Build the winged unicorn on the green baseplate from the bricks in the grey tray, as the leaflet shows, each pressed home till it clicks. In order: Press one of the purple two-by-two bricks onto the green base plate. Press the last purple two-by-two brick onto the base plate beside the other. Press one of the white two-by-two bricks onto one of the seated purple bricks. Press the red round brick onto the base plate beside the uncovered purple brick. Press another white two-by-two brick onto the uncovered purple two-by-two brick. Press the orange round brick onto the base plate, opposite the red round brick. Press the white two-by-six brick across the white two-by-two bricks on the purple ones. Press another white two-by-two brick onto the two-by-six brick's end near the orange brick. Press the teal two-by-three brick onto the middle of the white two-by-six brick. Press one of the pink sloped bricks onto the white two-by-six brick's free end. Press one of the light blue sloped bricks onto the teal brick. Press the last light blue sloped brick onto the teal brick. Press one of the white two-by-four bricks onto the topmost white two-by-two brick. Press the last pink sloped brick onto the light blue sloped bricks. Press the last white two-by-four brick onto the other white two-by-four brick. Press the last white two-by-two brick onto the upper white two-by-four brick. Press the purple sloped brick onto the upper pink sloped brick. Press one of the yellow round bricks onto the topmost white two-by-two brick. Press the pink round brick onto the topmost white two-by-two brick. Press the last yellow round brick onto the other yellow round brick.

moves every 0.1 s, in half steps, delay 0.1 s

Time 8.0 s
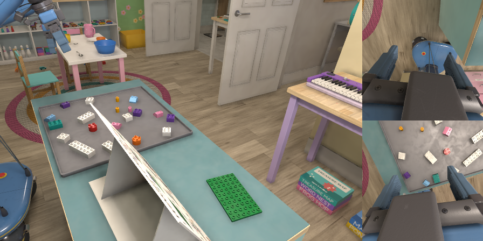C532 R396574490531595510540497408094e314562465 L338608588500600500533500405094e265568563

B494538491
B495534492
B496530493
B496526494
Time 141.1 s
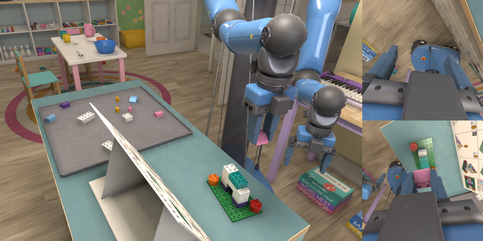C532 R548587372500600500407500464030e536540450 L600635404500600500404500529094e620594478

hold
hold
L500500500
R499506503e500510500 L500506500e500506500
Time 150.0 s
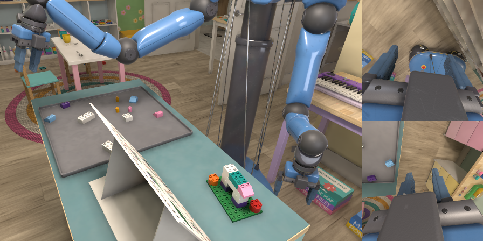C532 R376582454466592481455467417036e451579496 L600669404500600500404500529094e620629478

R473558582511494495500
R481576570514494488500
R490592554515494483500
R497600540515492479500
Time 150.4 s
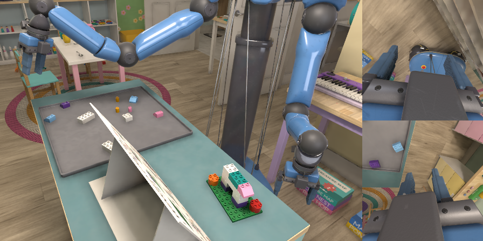C532 R371597471472595488458477412036e450585504 L600669404500600500404500529094e620629478

R501604528514492475500
R503602518512492476500
R504590509510492477500
R504576505510494477500
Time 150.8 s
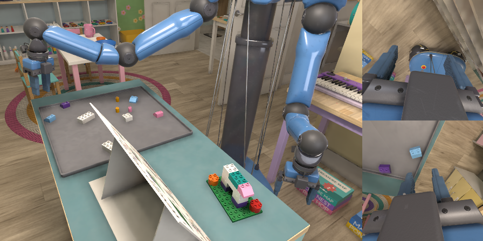C532 R371620477491600496461493408036e448582506 L600669404500600500404500529094e620629478

R505562502
R504550500501500497500
R502530499
R500508500500500500500
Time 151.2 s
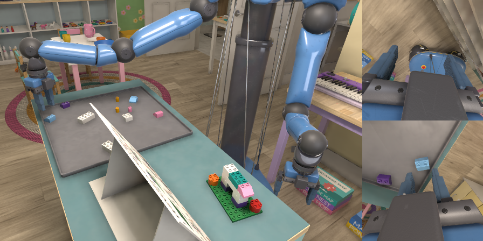C532 R372633477500600500462500407036e447580505 L600670404500600500404500529094e620629478

hold
hold
hold
R500520500
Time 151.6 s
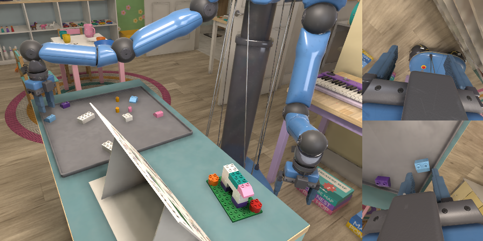C532 R372633477500600500462500407036e447580505 L600669404500600500404500529094e620629478

R500542500
R500546500
R500536500500502500500
R500520500
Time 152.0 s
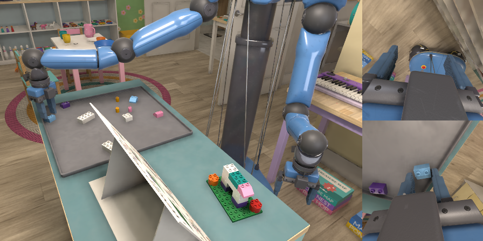C532 R372643477500600500462500408036e446579505 L600669404500600500404500529094e620629478

hold
hold
R500498500500500500464
hold
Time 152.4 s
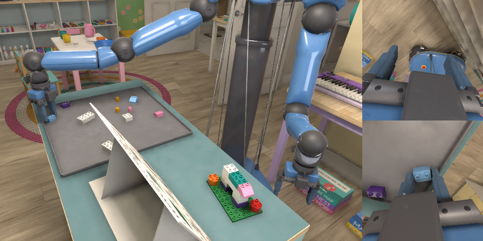C532 R372643477500600500461500408036e446579505 L600669404500600500404500529094e620629478

hold
hold
hold
hold
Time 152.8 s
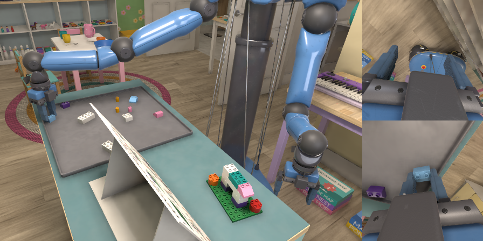C532 R372643477500600500461500408031e446579505 L600669404500600500404500529094e620629478

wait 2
R500496500 L500496500
R500486500e503492501 L500486500e500488500
R500472500e503476501 L500474500e500472500
R503462501e502464499 L501462502e500462500
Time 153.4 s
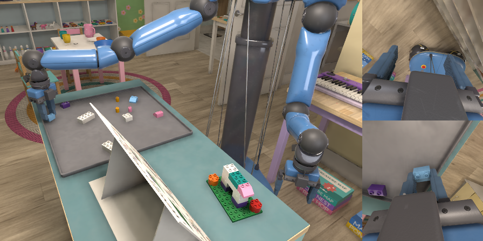C532 R371640477500600500461500408030e446577505 L600666403500600500404500529094e620626478

R503452501e502462499 L501452502e500458500
R500450500e500462500 L500450500e499458498
R500456500e500462500 L500456500e499460498
R500460500e500462500 L500460500e500460500
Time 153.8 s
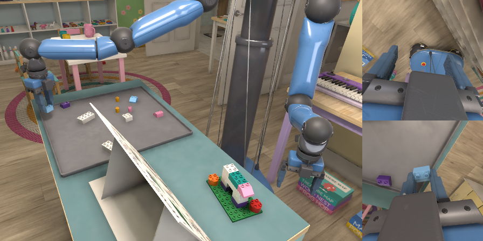C532 R372631477500600500461500408030e447570505 L600657404500600500404500529094e620620478

R500462500e500462500 L500462500e500460500
R500464500e500462500 L500464500e500462500
R501462502e500464500 L502464499e500462500
R500462500e500464500 L502462499e500462500
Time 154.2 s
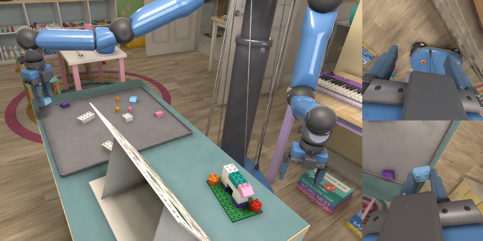C532 R372621477500600500461500408030e446559505 L600647404500600500404500529094e620609478

R500464500e500464500 L500462500e500462500
R500464500e500464500 L501464502e501462502
R500462500e500464500 L501462502e501462502
R500462500e500464500 L500464500e500462500
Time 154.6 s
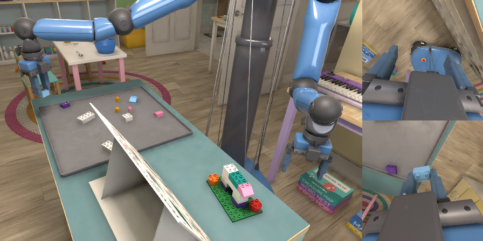C532 R372613477500600500461500408030e446551505 L600639404500600500404500529094e620601478

R500468500e500464500 L500468500e500462500
R500478500e500466500 L500478500e502466504
Re500482500 Le501482502
hold
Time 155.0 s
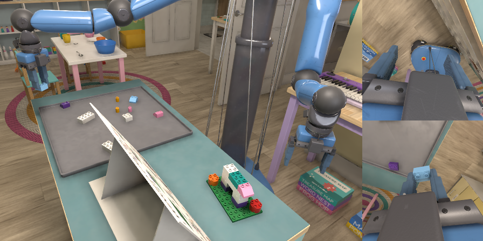C532 R372608477500600500461500408030e446544505 L600634404500600500404500529094e620594478

hold
R500498500
hold
R506498498
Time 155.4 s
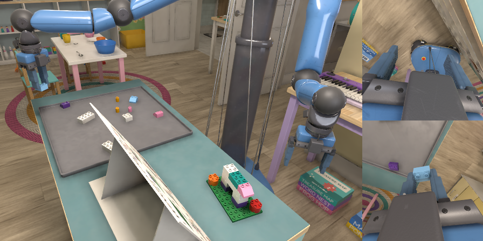C532 R372608477500600500461500408030e446544505 L600635404500600500404500529094e620594478

R523498488500508500500
R547500477500518500500
R569502463500526500500
R587502454500532500500
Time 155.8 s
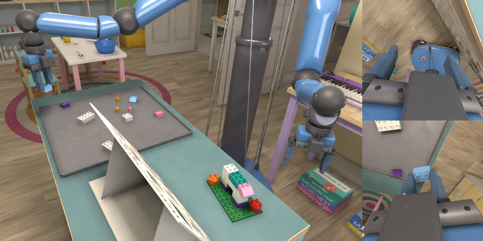C532 R381609472500600500450500413030e454557504 L600634404500600500404500529094e620594478

R596504448500536500500
R597504447500538500500
R596504448498538501500
R592504450495536504500
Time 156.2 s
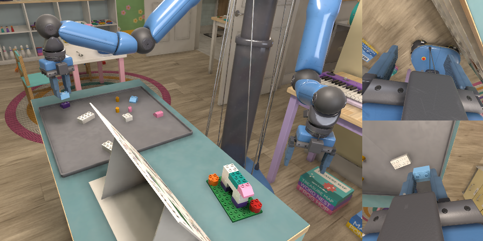C532 R402609461498600499428498431030e469572501 L600634404500600500404500529094e620594478

R589504449490536506500
R589504449488536507500
R589502449488534507500
R591502448489534505500
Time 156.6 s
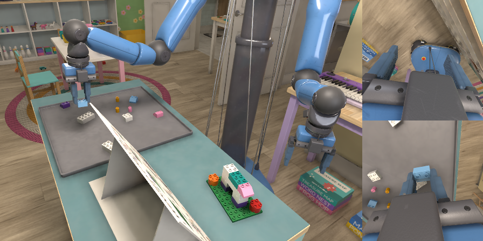C532 R422610449491599493412489453030e484582501 L600634404500600500404500529094e620594478

R593504447489536500500
R593504447490536496500
R595504446491536493500
R597504447493536492500
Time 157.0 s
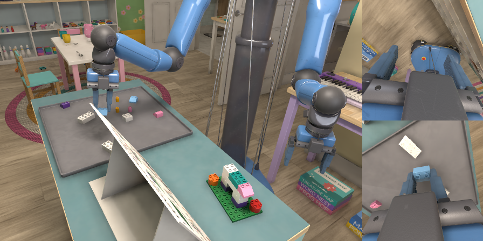C532 R443611437490599488403487480030e496586500 L600634404500600500404500529094e620594478

R597504447494536491500
R597502447494536491500
R596502448494536491500
R596504450495536489500
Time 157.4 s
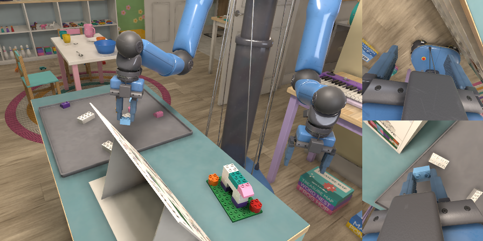C532 R465612425492599486401493508030e504588497 L600634404500600500404500529094e620594478

R598504449495536489500
R597504447496536491500
R596504448500538489500
R594502451504536488500
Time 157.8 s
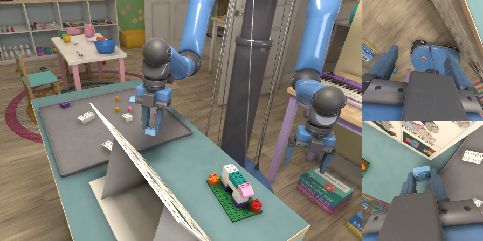C532 R487613414495599487407500536030e511586492 L600634404500600500404500529094e620594478

R594502451504536490500
R594504451508536493500
R591504454510536494500
R592502456512536493500
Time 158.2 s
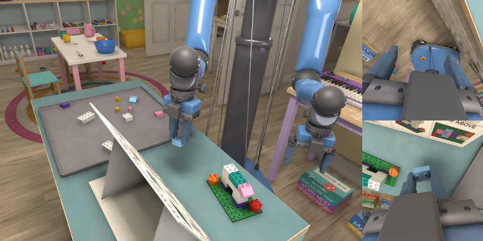C532 R508614403498600494420502560030e518581482 L600634404500600500404500529094e620594478

R591502454511536495500
R593502452507536497500
R596502450502536499500
R596504450500536500500
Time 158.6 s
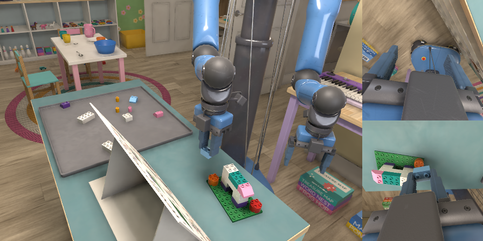C532 R529615392500600500440499580030e526572470 L600634403500600500404500529094e620594478

R591508452500536500500
R581512454497532499500
R558520468497526499500
R536524481497518499500
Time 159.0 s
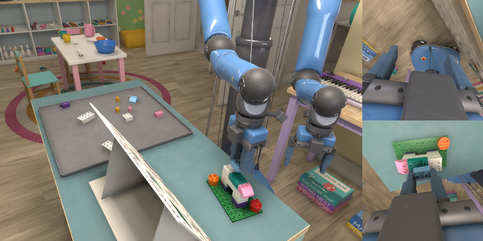C532 R546618383500600501460499592030e535561462 L600634403500600500404500529094e620594478

R516514491
R503502497500502500500
hold
R498500501
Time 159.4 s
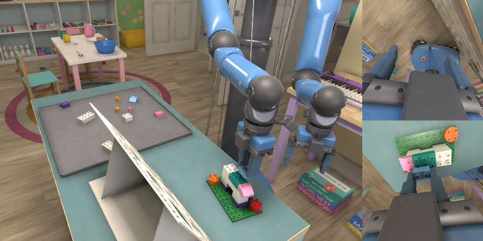C532 R548620382500600500464500593030e536559461 L600634404500600500404500529094e620594478

hold
hold
hold
R500506500
R500512500
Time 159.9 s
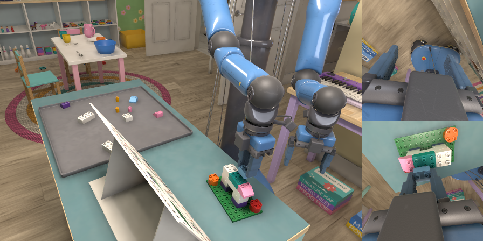C532 R548620382500600500464500593030e536559461 L600634404500600500404500529094e620594478

R500512500
R499508498
R500508500
R500510500
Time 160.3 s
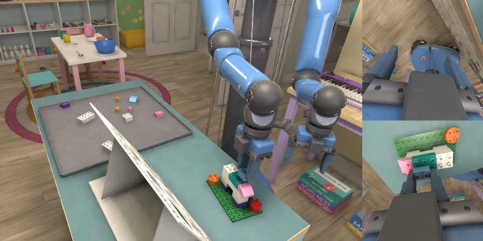C532 R548623382500600500464500593030e536559460 L600634404500600500404500529094e620594478

R501510502
R501512502
hold
hold
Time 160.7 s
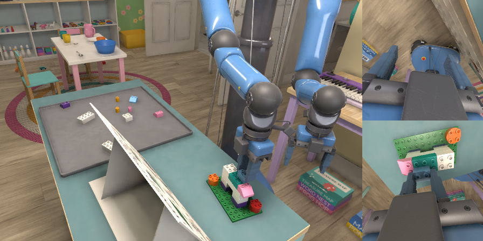C532 R548624382499600500464500593030e536558460 L600634404500600500404500529094e620594478

R500504500
R500500500500500500510
R500498500500500500509
hold
hold
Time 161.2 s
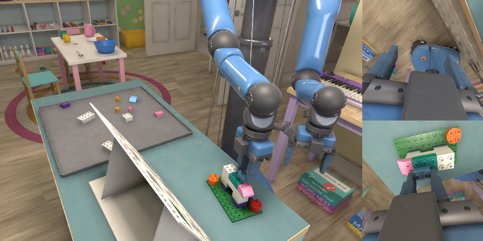C532 R548624381500600500464500593030e536559460 L600635403500600500404500529094e620594478

hold
hold
R501496502
R501478502
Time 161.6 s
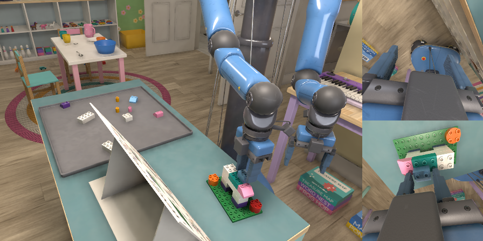C532 R548623382500600500464500593039e536559460 L600634404500600500404500529094e620594478

R498460505500498500500
R479460528500494500500
R461474557500488500508
R447490578500484500500
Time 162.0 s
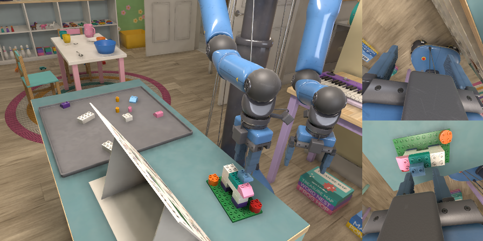C532 R544616388500600499459500591039e533567467 L600635403500600500404500529094e620594478

R441500584500484500500
R438508586494484500500
R440512585487482501500
R441512584486482502500
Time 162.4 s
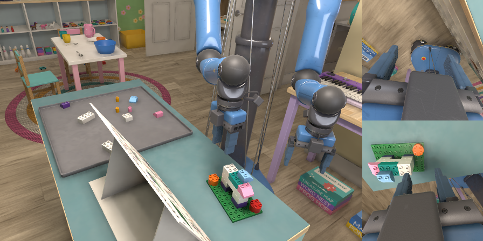C532 R531617406500600494448506585047e527584486 L600634403500600500404500529094e620594478

R441510584486484502500
R440510585489484505500
R438512586493484505500
R440512585498484505500
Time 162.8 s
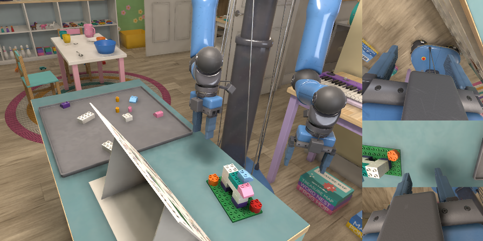C532 R518619425499599484437512577047e522594507 L600634404500600500404500529094e620594478

R440510585500484506500
R440510587503484507500
R440512587503484507500
R439510588503484507500
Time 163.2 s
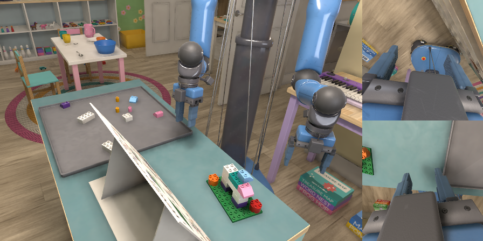C532 R504621444497599484428508569047e522597524 L600634404500600500404500529094e620594478

R439510588503484507500
R440510587503484507500
R440512587503484507500
R438512586505484507500
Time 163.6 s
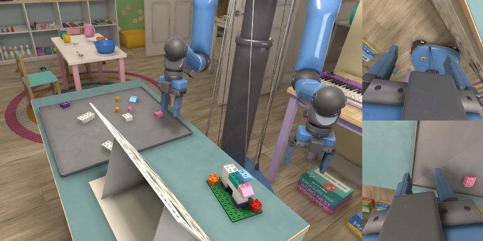C532 R491623463494599485419504559047e526598538 L600634404500600500404500529094e620594478

R438510586506484509500
R439510588509484507500
R439512590512484504500
R439512590512484502500
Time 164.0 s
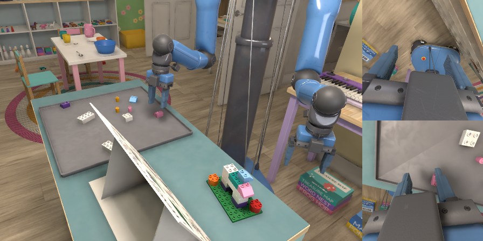C532 R478625482492599490413498549047e532597543 L600634404500600500404500529094e620594478

R441510589511484500500
R441510589510482498500
R439512590512482497500
R439512588510484498500
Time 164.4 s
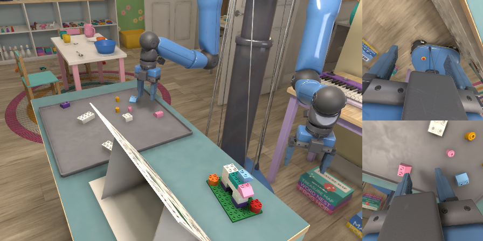C532 R465628502494600496407496536047e534597540 L600634404500600500404500529094e620594478

R440512587506484500500
R443518584504484500500
R447522576504486500500
R464524554505490496500
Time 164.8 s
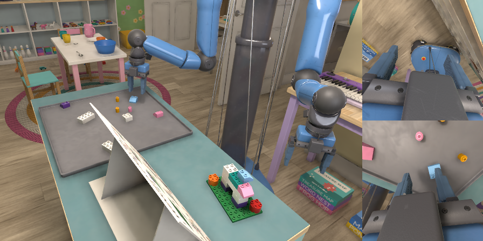C532 R453631520496600498403496525047e530598535 L600634404500600500404500529094e620594478

R480524530505492491500
R492516512
R497504503
hold
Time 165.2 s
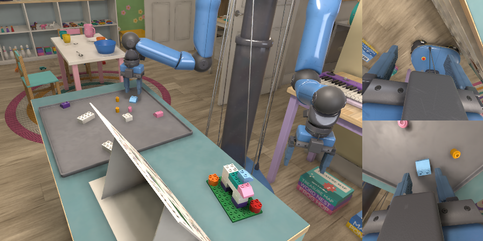C532 R450635524500600500402500521047e526598535 L600634404500600500404500529094e620594478

hold
R500500500
hold
hold
R500522500
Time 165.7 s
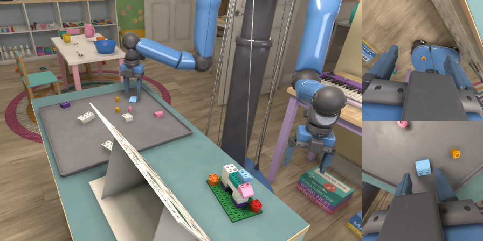C532 R450635524499600500402499521047e526598535 L600634404500600500404500529094e620594478

R498544501
R498546501
R498538501
R498520501
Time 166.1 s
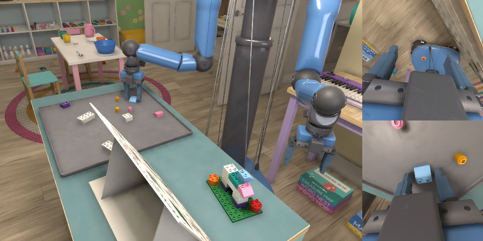C532 R450644524500600500402500521047e528598535 L600634404500600500404500529094e620594478

hold
R500500500
R500500500500500500460
R500500500499500498460
R500498500500500500460
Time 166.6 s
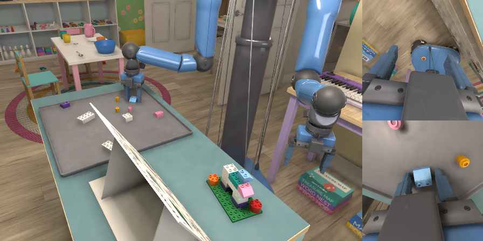C532 R450645524500600500402500521047e528598535 L600634404500600500404500529094e620594478

hold
R500500500
hold
hold
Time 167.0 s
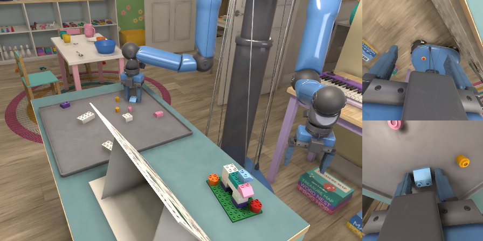C532 R450645524500600500402500521047e528598535 L600634404500600500404500529094e620594478

hold
R500498500500500500468
hold
R500500500
hold
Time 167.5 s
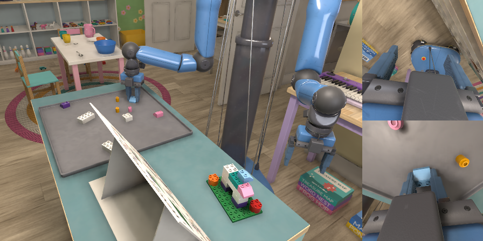C532 R449645524500600500402500521030e528598535 L600634404500600500404500529094e620594478

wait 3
R500476500
R502454495
R515450474498504505500
R529454449497512508500
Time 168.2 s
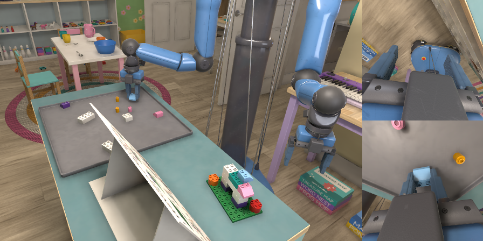C532 R450640523499600500402499521030e527598535 L600634404500600500404500529094e620594478

R544464428498516505500
R552476416496516502500
R555484413496516500500
R555488413495516498500
